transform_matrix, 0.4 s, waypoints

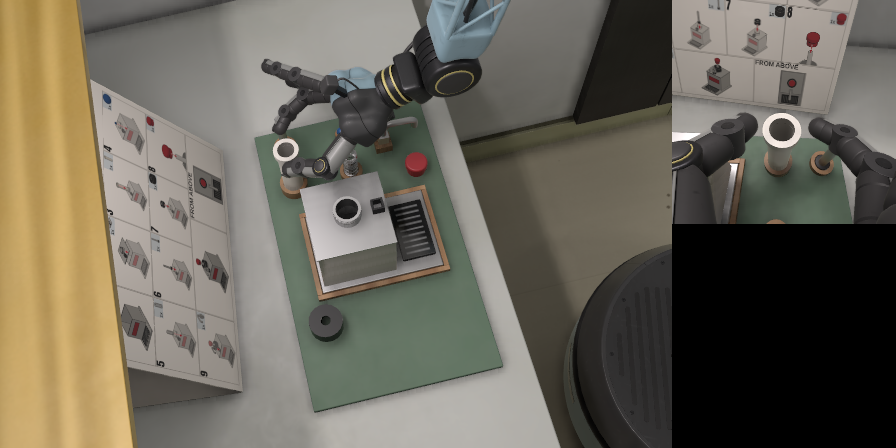R 862 -100 144, 83 22 -51, 27 -96 2, 50, tips 0 -38 176, 30 125 157, 0 35 178, -30 125 157. Camera 670 555 1307, 9 -41 -91, -100 -6 -7
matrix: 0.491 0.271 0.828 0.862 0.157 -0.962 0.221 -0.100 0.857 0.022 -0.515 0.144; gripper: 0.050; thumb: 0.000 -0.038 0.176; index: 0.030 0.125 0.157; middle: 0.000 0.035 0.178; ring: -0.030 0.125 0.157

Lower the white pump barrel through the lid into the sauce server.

matrix: 0.491 0.270 0.829 0.863 0.157 -0.963 0.221 -0.100 0.857 0.021 -0.514 0.134; gripper: 0.020; thumb: 0.000 -0.022 0.173; index: 0.030 0.121 0.160; middle: 0.000 0.012 0.173; ring: -0.030 0.118 0.163
